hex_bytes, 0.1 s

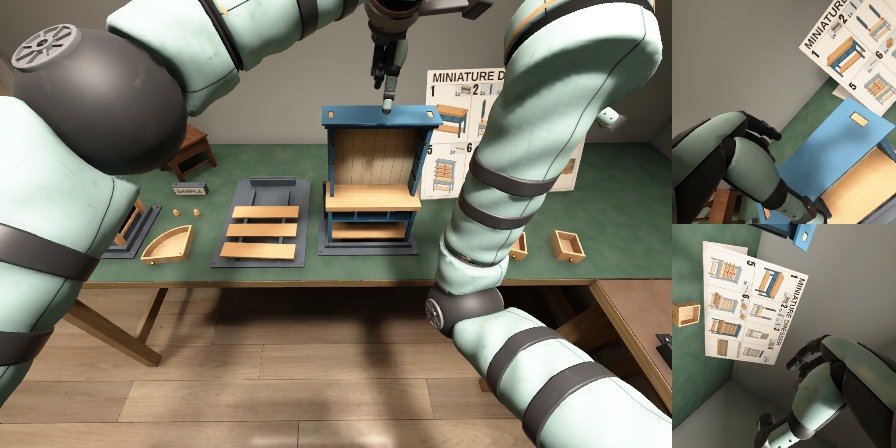R 295 166 323, 89 45 9, -13 7 99, 37, tips 13 5 94, 13 73 96, 5 36 62. L 70 196 435, -4 100 -9, 2 -9 -100, 61, tips 13 10 103, 13 -89 104, 5 -37 62. Base. Camera 522, 0 75 66, 100 0 0

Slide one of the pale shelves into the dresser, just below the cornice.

80080080080080080089B80080080080080080080080080072C8397ED8AD8447FE82D8007CA7BB8008357BC800800800800800800
